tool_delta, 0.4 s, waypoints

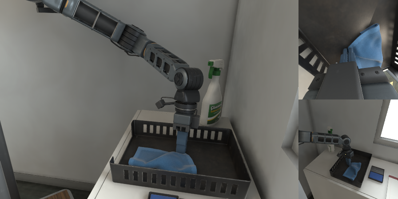R 110 389 580, -5 98 -17, -34 -18 -92, 5. Camera 410, 1 36 93, 100 -2 0

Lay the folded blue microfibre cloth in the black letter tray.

R506510481506500504501
